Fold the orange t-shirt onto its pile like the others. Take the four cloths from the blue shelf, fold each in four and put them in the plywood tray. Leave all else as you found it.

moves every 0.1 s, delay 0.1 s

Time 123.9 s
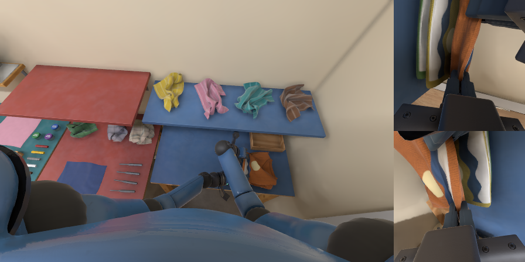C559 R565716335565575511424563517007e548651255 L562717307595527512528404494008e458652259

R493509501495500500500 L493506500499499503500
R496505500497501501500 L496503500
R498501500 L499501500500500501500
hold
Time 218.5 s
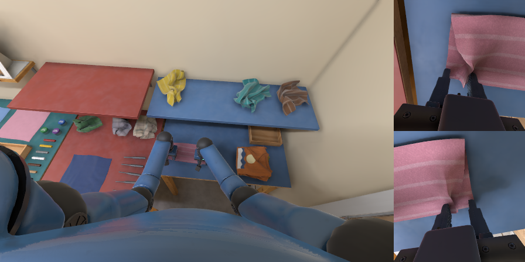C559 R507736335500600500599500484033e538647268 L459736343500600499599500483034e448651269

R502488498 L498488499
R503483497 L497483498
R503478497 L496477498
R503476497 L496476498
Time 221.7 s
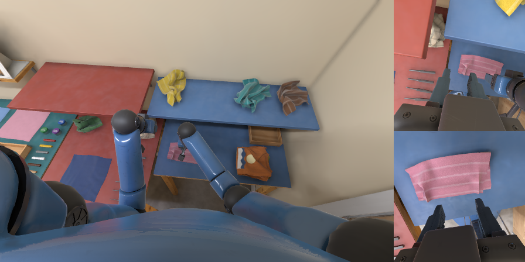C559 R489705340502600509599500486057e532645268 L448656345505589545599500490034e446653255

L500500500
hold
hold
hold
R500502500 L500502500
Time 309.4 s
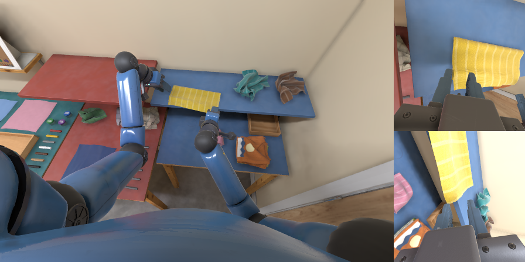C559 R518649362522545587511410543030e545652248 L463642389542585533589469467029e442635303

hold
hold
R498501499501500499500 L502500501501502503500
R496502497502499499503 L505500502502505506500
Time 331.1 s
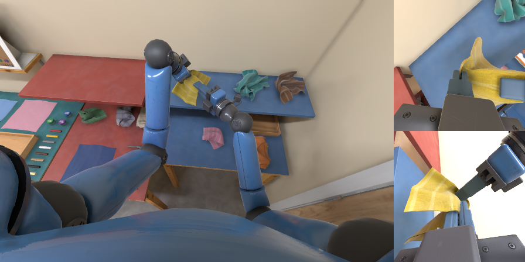C559 R498616369435501576499400500006e549651254 L488616383527577558558535426002e460634303

R505505486498489501500 L496499479501490493500
R505504484498489500500 L497499476501490492500
R504504482499488500500 L498500474501490492500
R503504481500487500500 L498502474500489493500
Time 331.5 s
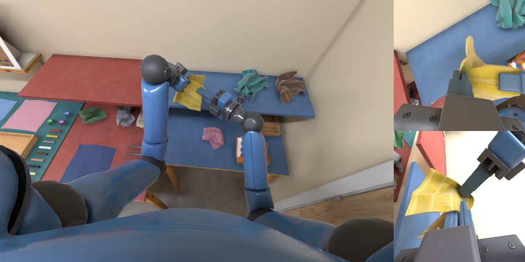C559 R500618362423502564500400503006e551652253 L487616373527572564572528437002e459639295

R503504480500487499500 L499505474499489493500
R503503479500487498500 L500508474498490493500
R503503479501488498500 L500511476497490493500
R502504480502488498500 L500515478496490495500
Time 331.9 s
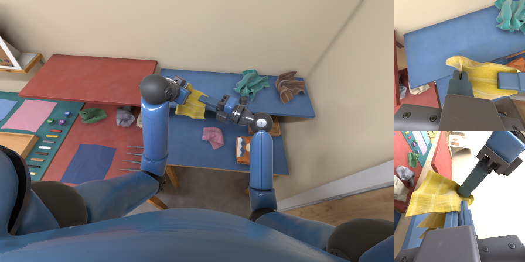C559 R501620352411503545497400502006e553652253 L486619360523571567586517451002e458646282

R501507481502488499500 L501517478495490496500
R501511483501488499500 L501518479495490497500
R502515485500488499500 L500519479496490498500
R502519487499489499500 L500519479496489499500
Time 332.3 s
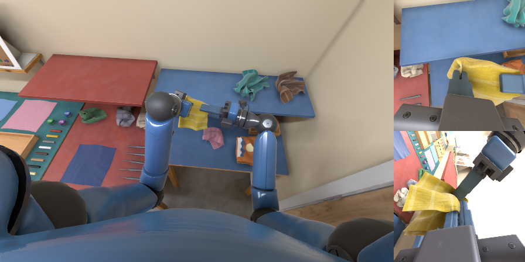C559 R502625344404504528496400500006e554652253 L487627351517574565593510464002e457650272

R502522488498489499500 L499519480496489499500
R502525490498490498500 L499518483495491498500
R501527492499491497500 L499519487494492497500
R499527495498492497500 L499523491493494497500
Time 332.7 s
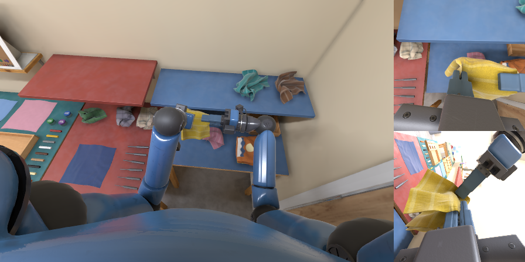C559 R503636340401507513493400501006e554651255 L486636343509579561597505478002e455651264

R499526497498494498500 L499526494491496498500
R499521498498496498500 L499522497492498498500
R500515499 L500515499494499498500
R500507500500499499500 L500508499
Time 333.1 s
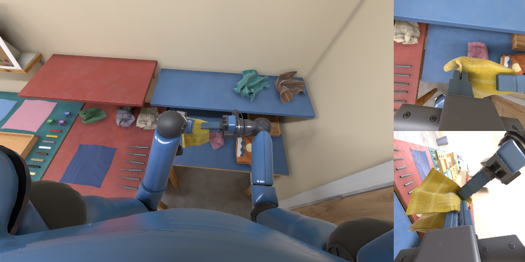C559 R503645339401510507490401504006e554651256 L486645341510585552598500482002e453652261

hold
hold
hold
hold
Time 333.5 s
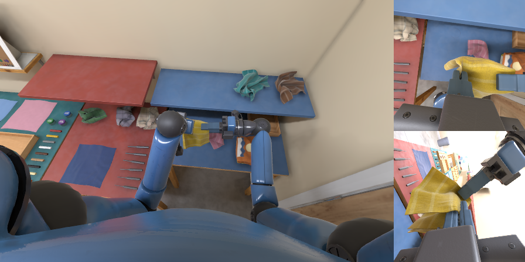C559 R503646339401510506490401503006e554651257 L486646341510585552598500482002e452652261

hold
hold
hold
hold
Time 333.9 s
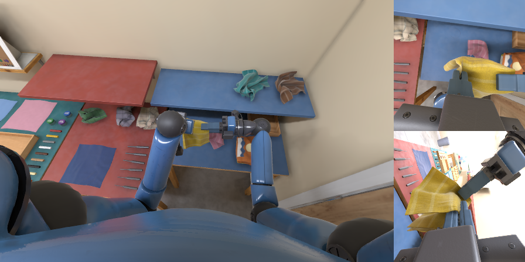C559 R503646339401510506490401503006e554651256 L486646341510585552598500482002e452652261

hold
hold
hold
hold
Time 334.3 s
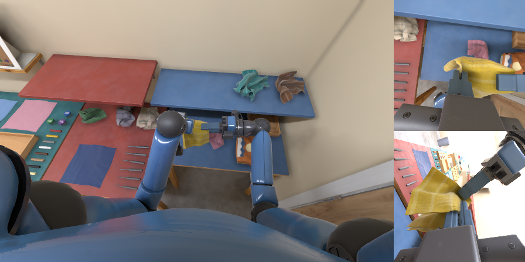C559 R503646339401510506490401503006e554651256 L486646341510585552598500482002e452652261

hold
hold
R500500500
R500500504 L500499503
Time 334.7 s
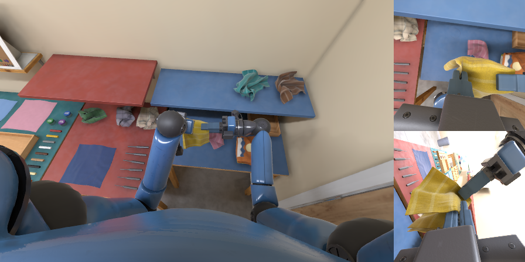C559 R503646339401510506490401503006e554651256 L486646341510585552598500482002e452652261

R501500508500499498500 L501499508500499500500
R502500512499499497500 L502500513499499500500
R502500516499499496500 L502500516499499499500
R502501518500499495500 L501500518499499499500
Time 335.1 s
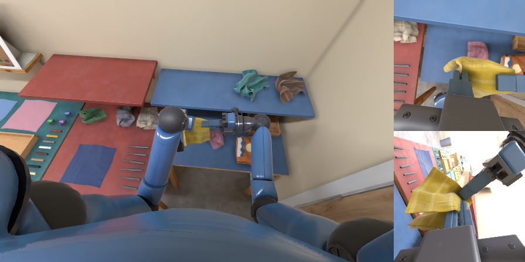C559 R503646343401513505487401504006e555650261 L487646346510585551598499483002e454652264

R501500518500499496500 L501500517499499500500
R501499517500499496500 L502499517499499500500
R502499517500499495500 L502499517499499499500
R502500517500500495500 L501499516498499499500
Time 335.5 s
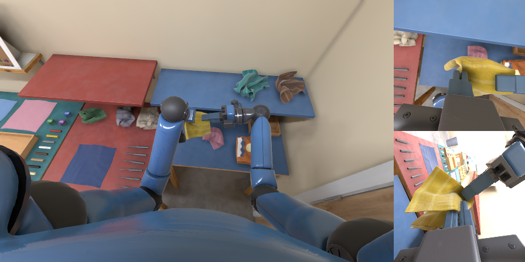C559 R504646351402520503480402504006e555647269 L487646353509586550599499484002e456650271

R502500517499500496500 L501499516498499500500
R502499517499500496500 L502499517
R502498518500501496500 L502500517498499500500
R502499517500501496500 L502499516498499500500
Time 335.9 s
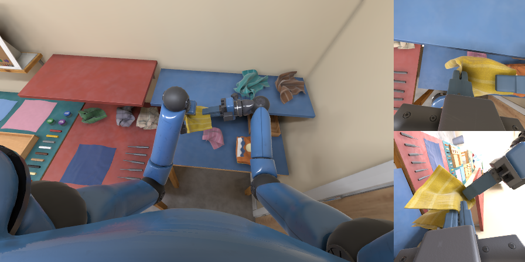C559 R505645360404527503474404505006e556643279 L488646362509588547599498486002e459647279

R502499517500501496500 L502498516498500500500
R501499517499501495500 L501499516498500500500
R501499517499501495500 L501499516498499500500
R502500516499500495500 L502499517497499501500
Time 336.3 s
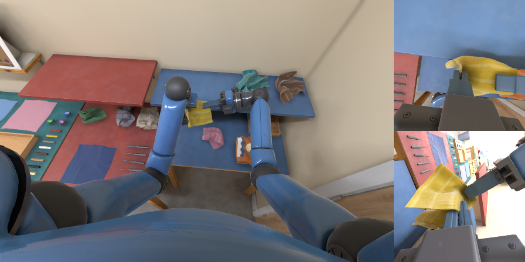C559 R505645368406533504467406506006e556638287 L489646369508590544599497486002e461644286

R502500515499500495500 L502500517497500501500
R502501516499501495500 L502500516497500500500
R502501516499502495500 L502500516496500500500
R502501516499502494500 L501501516496500501500
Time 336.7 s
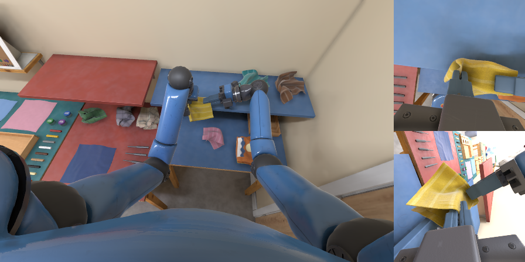C559 R506646375408540504461408508006e556634293 L490646377507592538599498487002e463639294

R501502516499502494500 L501502515495500501500
R501503515499502494500 L502503515495500501500
R502504515499502494500 L502504516495500501500
R502504516499503495500 L502504515494499501500
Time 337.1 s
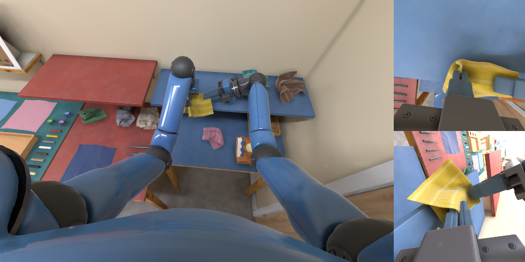C559 R507647381412547505454412511006e556630298 L490647383506595532599498487002e464635300

R502504515499503495500 L501504514494499501500
R501504511499502496500 L501503511495500501500
R501503508500502497500 L501502508496500501500
R501502503500501498500 L500501503
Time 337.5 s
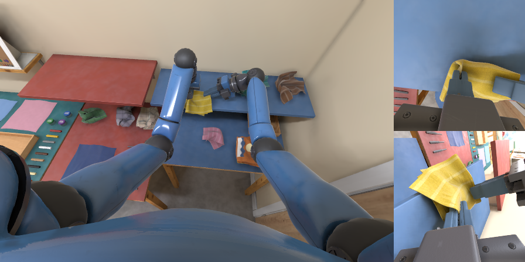C559 R508649387415553507449415514006e555625302 L491649389504597524599499487002e466629307

R500499500 L500500500
hold
hold
hold
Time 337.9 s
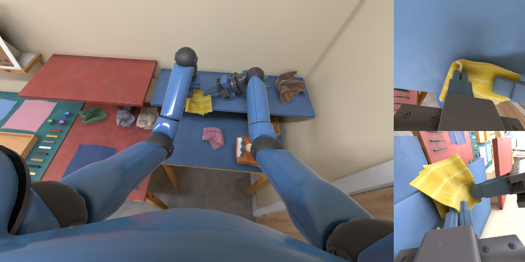C559 R508649388416554508448416514006e555625303 L491649390504597523599499487002e466628309

hold
R500500500 L500501501499500500500
R500500500 L500502501497500500500
L500502501
R500500500 L500502500498500501500
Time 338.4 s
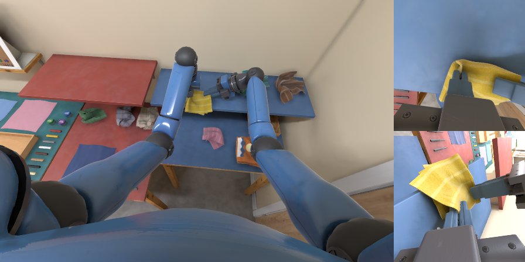C559 R508649388416554508448416514006e555625303 L491650390504598520599499487002e466627310

L500502500498500501500
R500500499 L500502501497500501500
L500503501
R500501500 L500503500498500500500
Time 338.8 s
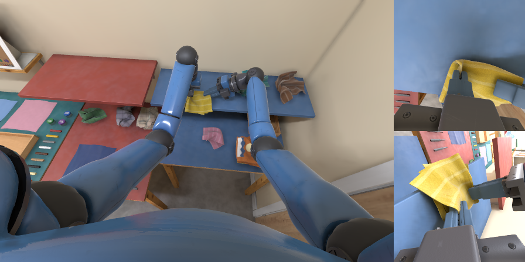C559 R508649388416554508448416514006e555625303 L491651390502599517599500487002e467625311

hold
hold
L500500500
hold
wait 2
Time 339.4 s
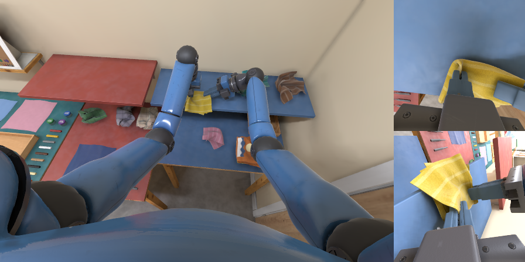C559 R508650388416554508448416514006e555625303 L491652390502599515599500487002e467625312

R498497499500500500506
R497495499500500500510
R497496499
R498496499500500500518
hold
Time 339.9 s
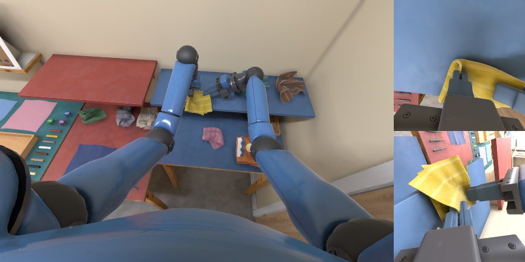C559 R507648387416553508448416514011e554625303 L491652390502599515599500487002e467625311

R499499499
R501499499
R504499498
R507499498
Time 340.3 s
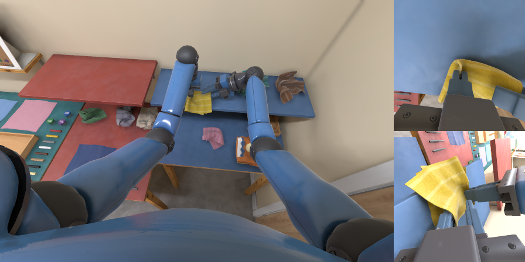C559 R507648387416553508448416514024e554625303 L491652390502599515599500487002e467625311

R508499497
R511499497
R514499497
R516499496
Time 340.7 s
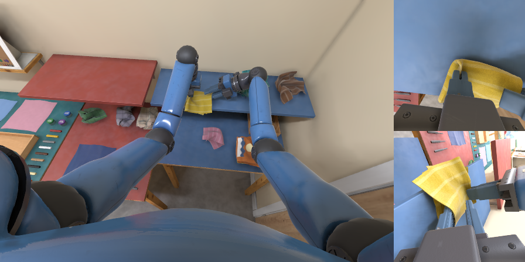C559 R511647386416553508448416514024e557626302 L491652390502599515599500487002e467625312

R518499496
R521498495
R521498495
R513499497
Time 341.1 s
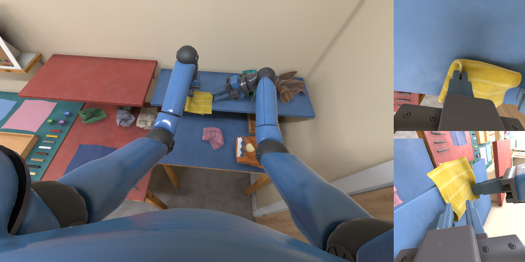C559 R520647384416553508448416514024e561627300 L491652390502599515599500487002e467625311

hold
hold
hold
hold
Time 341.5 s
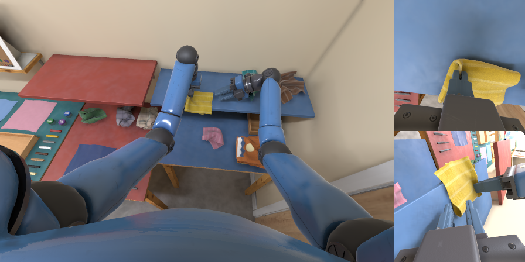C559 R522647383416553508448416514024e561627300 L491652390502599515599500487002e466625312

R503497488501504501500
R507495477503508503504
R507495473504509504500
R504495473504509505506
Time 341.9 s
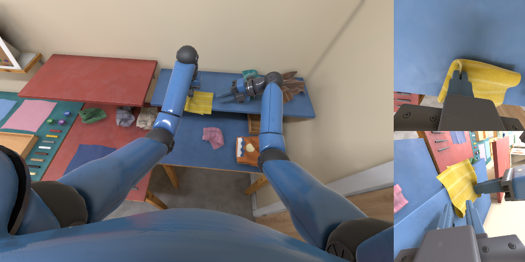C559 R524645377415551516451414515024e561636289 L491652390502599515599500487002e467625311

R502497475504509505500
R501498478503509504500
R500499480503509504500
R499500482504509504505
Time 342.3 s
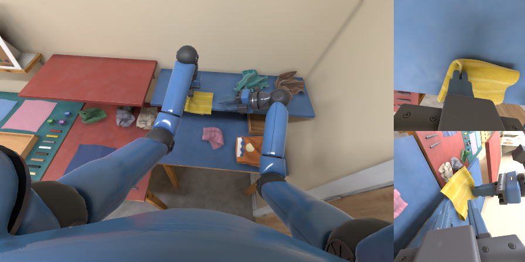C559 R525644367416544531459410517030e560646273 L491652391502599515599500487002e467625312

R497501483504511504500
R496502482503514504504
R493503482503516504500
R491505483503516504503
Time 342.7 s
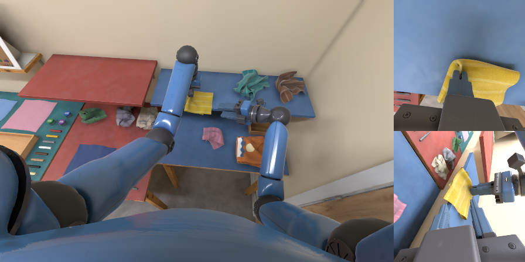C559 R523645359421537549468407519039e555652253 L491652390502599515599500487002e466625311

R490507485503516503500
R489508487503516503504
R488509488503516504500
R488509490503516504504
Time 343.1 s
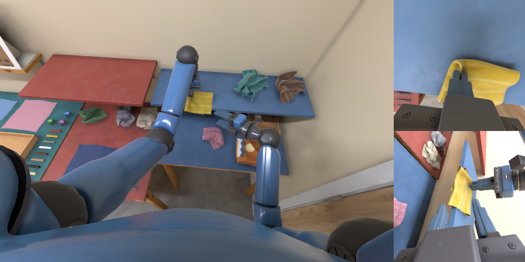C559 R519647353433532567476405521046e553653238 L491652391502599515599500487002e467625312

R489508493503516503500
R490507496503516503500
R490506499504516503500
R491505501504515501504
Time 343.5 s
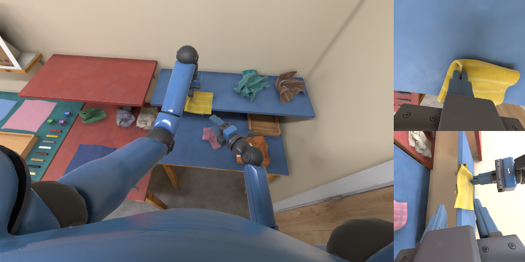C559 R514652350452525584488403522050e556652223 L491652391502599515599500487002e467625312

R492505501503512500500
R492503501503511501500
R492503501503510501500
R492504501503510500500
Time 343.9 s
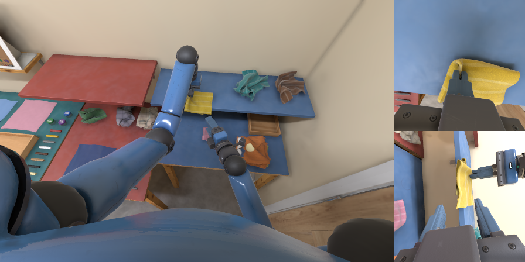C559 R510653350469520593493402518054e559652223 L491652390502599515599500487002e467625311

R491503502503511501500
R491503502503511501500
R490503502504512501504
R488503503504515501500
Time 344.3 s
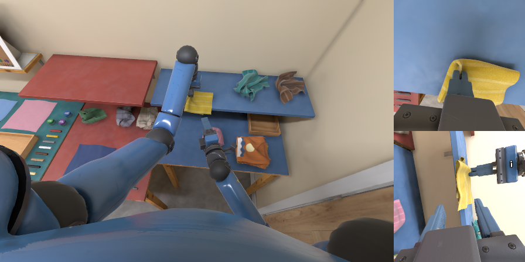C559 R506655351482516597496401515054e559652227 L491652391502599515599500487002e466625312

R486503503505516501506
R485504503505516501500
R487503502504513501500
R493500501502507500500
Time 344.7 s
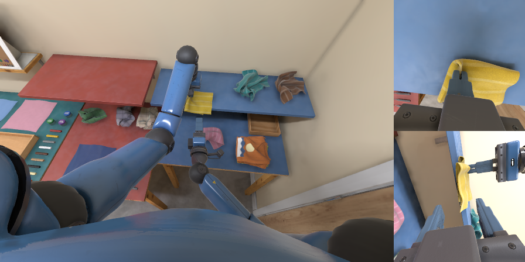C559 R500657352505509600500400509060e553653236 L491652390502599515599500487002e466625312

hold
hold
hold
hold
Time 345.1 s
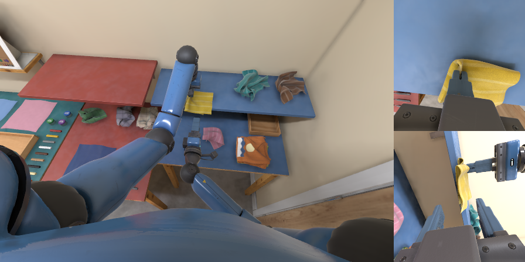C559 R498657352511507599500400507060e550653239 L491652390502599515599500487002e467625312

hold
hold
R501499513500500500497
R504498526
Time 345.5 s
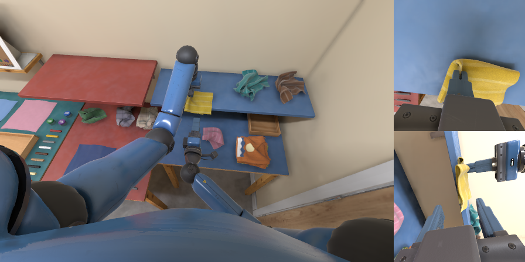C559 R498657353511507599500400507060e549653240 L491652390502599515599500487002e467625312

R505498529499501501500
R504499525
R502498522499501500500
R502498519499502500497
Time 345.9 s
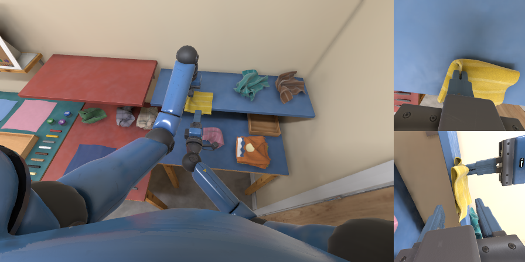C559 R500657365512508599501400508057e545652247 L491652390502599515599500487002e467625311

R502498514
R502498511500501500496
R501499509
R500499506
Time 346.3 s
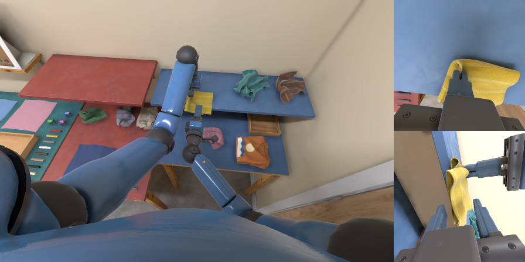C559 R501656371514509599502400508050e542652250 L491652390502599515599500487002e467625312

R500499503
hold
hold
R500500499500500500491
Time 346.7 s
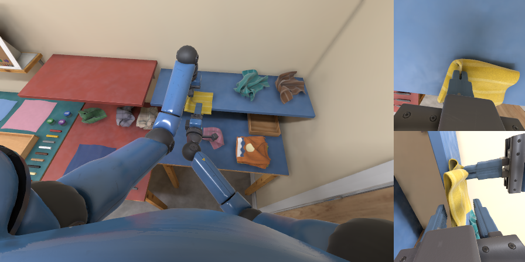C559 R501656373514509599502400508050e542651252 L491652390502599515599500487002e467625312

R500499500
R500499500
hold
hold
hold
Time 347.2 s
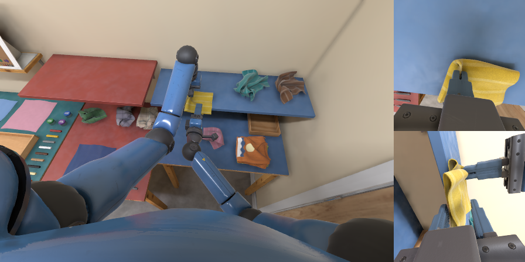C559 R501656373514509599502400509041e542651251 L491652390502599515599500487002e467625311

R500499500500500500492
hold
hold
R500499499500500500492
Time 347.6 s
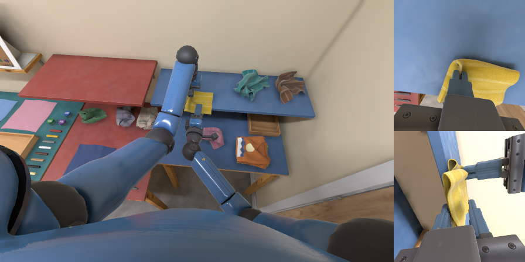C559 R501655373514509599502400509033e542651252 L491652390502599515599500487002e467625312

hold
R500499500
R500499500500500500491
R500499500
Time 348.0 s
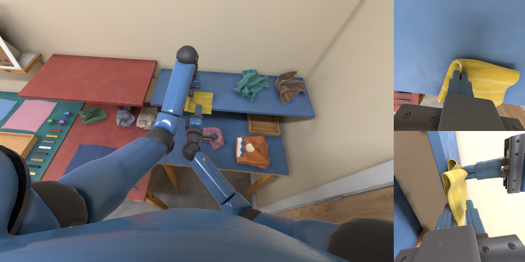C559 R501655373514509599501400509025e542651251 L491652390502599515599500487002e467625312

R500499500500500500493
hold
R500499500
R500499500500500500495
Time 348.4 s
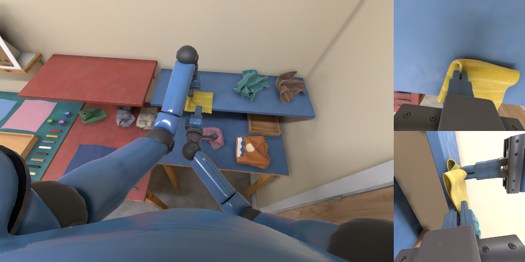C559 R501655373514509599501400509009e542651251 L491652390502599515599500487002e467625312

hold
hold
hold
hold
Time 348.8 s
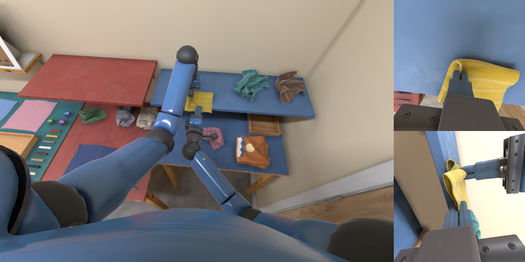C559 R501655373514509599501400509006e542651252 L491652390502599515599500487002e467625312

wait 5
L498500500500500500510
L497500500
L497499500
L497499500500499500516
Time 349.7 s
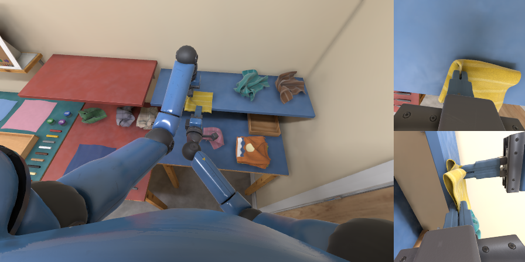C559 R501655373514509599501400509006e542651252 L490652391502599515599500487005e466625312

L497499500
L498499500
L498498500502500500500
L498495500504500500503
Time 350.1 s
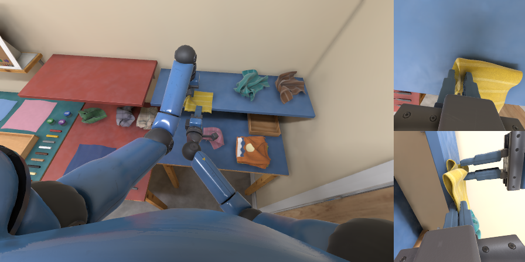C559 R501655373514509599501400509006e542651252 L489652391502599516599500488018e466625311

L498490499506500499500
L499486498507501499500
L498483497508502499500
R500499499 L497481496508502499503
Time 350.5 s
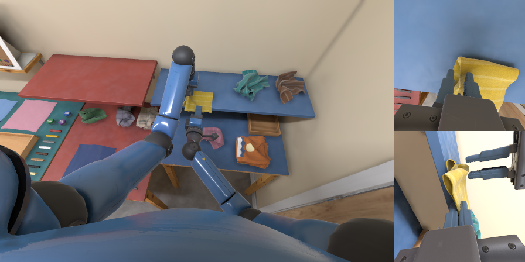C559 R501655373514509599501400509006e542651252 L489647390504597525599500487021e465629308

R500498496 L496482496508501499500
R500498493 L496484495508501499500
R501497489 L495488491508503499500
R502496485 L492492487508504498504
